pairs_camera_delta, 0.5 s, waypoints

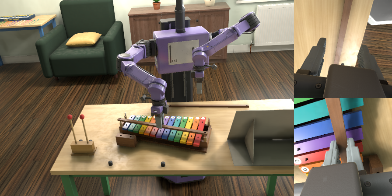R 66 132 1438, 9 87 48, -38 47 -79, 17. L 308 -54 1701, 8 88 48, 14 -48 86, 60. Base. Camera 913, -8 -87 -48

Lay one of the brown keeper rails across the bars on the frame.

R: position x=+1 y=+13 z=+7 rotation rx=-0.1 ry=-0.1 rz=-0.1 grip=-7 | L: position x=+0 y=+0 z=+0 | base forward=+0 left=+0 turn_left=+0.0
